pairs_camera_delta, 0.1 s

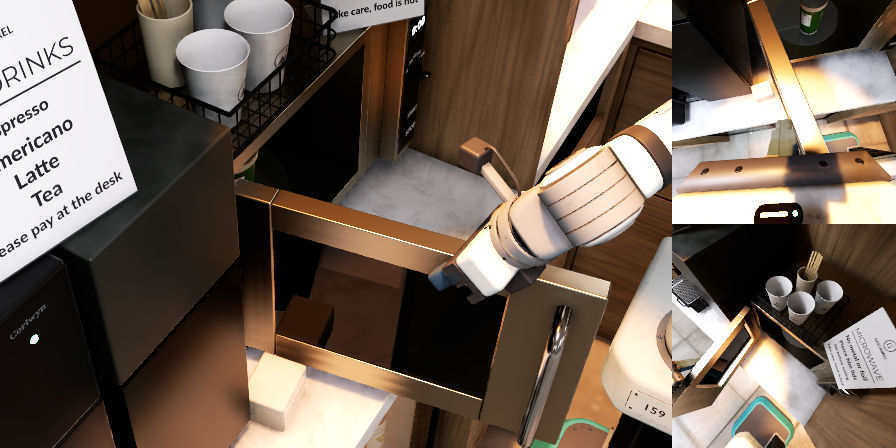R 113 55 991, -47 35 81, 59 -56 58, 0. Camera 970, 3 -70 -71

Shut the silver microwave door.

position x=+11 y=-22 z=+21 rotation rx=+0.1 ry=+0.2 rz=+0.0
